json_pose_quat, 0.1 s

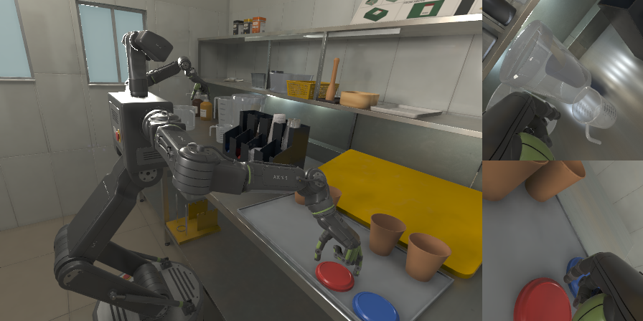R 307 -720 44, -16 -8 -98, 45 -89 0, 55, tips 15 -1 124, 15 95 125, 6 43 74, -10 40 66, -22 39 60. L 487 450 298, 3 17 -99, -100 9 -1, 69, tips 15 12 123, 15 -101 125, 6 -43 74, -9 -41 66, -21 -39 59. Base. Camera -211 -995 512, 54 76 -36, 83 -56 6
{"right": {"position": [0.307, -0.720, 0.044], "rotation": [0.022, 0.969, 0.232, -0.086], "gripper": 0.055, "thumb": [0.015, -0.001, 0.124], "index": [0.015, 0.095, 0.125], "middle": [0.006, 0.043, 0.074], "ring": [-0.010, 0.040, 0.066], "little": [-0.022, 0.039, 0.060]}, "left": {"position": [0.487, 0.450, 0.298], "rotation": [0.067, -0.672, 0.736, 0.054], "gripper": 0.069, "thumb": [0.015, 0.012, 0.123], "index": [0.015, -0.101, 0.125], "middle": [0.006, -0.043, 0.074], "ring": [-0.009, -0.041, 0.066], "little": [-0.021, -0.039, 0.059]}, "base": [0.000, 0.000, 0.000]}

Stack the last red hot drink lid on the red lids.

{"right": {"position": [0.304, -0.722, 0.039], "thumb": [0.015, -0.002, 0.125], "index": [0.015, 0.096, 0.126], "little": [-0.021, 0.039, 0.060]}, "left": {"position": [0.486, 0.449, 0.298], "thumb": [0.015, 0.012, 0.124], "index": [0.015, -0.105, 0.124], "middle": [0.006, -0.044, 0.074], "ring": [-0.009, -0.040, 0.065]}}
